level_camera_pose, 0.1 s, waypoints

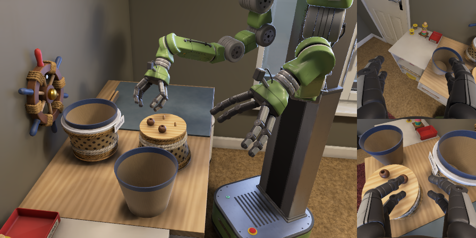R -109 610 1088, -33 68 -65, -89 1 46, 47, tips 19 -32 146, 18 32 147, -18 32 146, -18 -32 146. L 137 437 661, -73 62 -29, -37 0 93, 126, tips 18 74 147, 18 -74 147, -18 -74 147, -18 74 147. Base. Camera 1613, 1 53 85, 100 -2 0
R473652522467568435411501546047t500500500i500500500m500500500r500500500 L534609415427562471463500593126t500500500i500500500m500500500r500500500 B500500500

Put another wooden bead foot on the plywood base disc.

R470655535466568435412501547048
